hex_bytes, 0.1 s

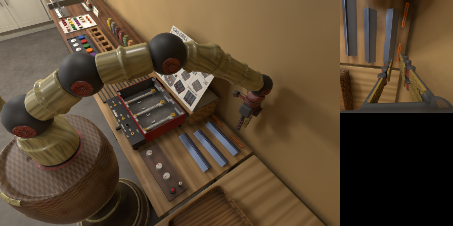R 351 777 544, 2 100 3, 74 -4 67, 21. Base. Camera 946, 0 78 62, 100 0 0

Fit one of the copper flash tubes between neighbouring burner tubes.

7E681C9367FB7FA87FD69800800800
